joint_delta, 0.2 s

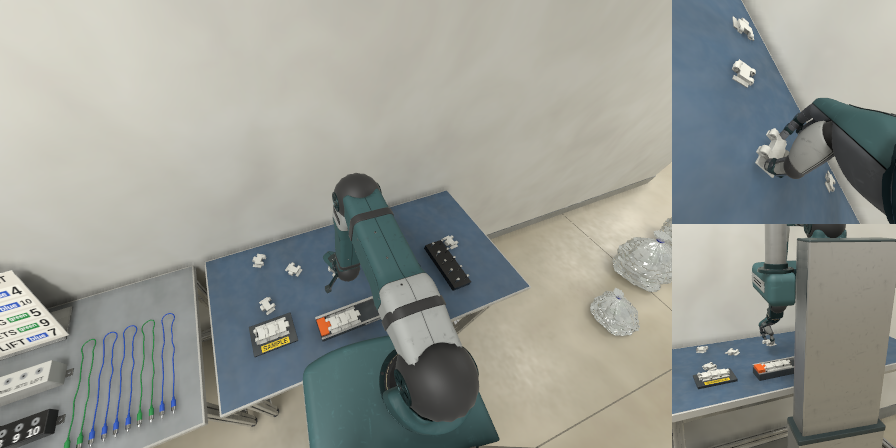R joints -7 77 105 -42 -20, 541 61 941, 10 -20 -98, 92 39 1, 23, tips 15 19 125, 16 72 126, 7 44 67. Torso joints 980. Base. Camera 14 159 1924, 60 -12 -79, -19 -98 0

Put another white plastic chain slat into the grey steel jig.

R526460626407509485t501509499i501491498m500500499
